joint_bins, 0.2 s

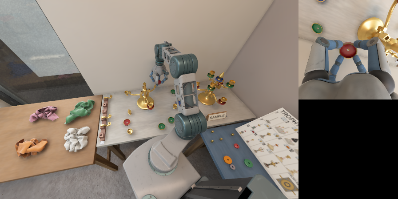R joints 79 -60 35 73 -2 72 -60, 531 -305 969, -1 1 -100, 73 68 0, 50, tips 0 -34 156, 34 0 157, 0 34 157, -34 0 156. Torso joints 583. Base. Head -33 51. Camera 4 122 1549, 53 -34 -77, -54 -84 0

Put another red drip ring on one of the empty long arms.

116 137 136 117 128 132 131 55 128 128 128 128 128 128 128 128 128 128 128 128 128 128 128 128 128 128
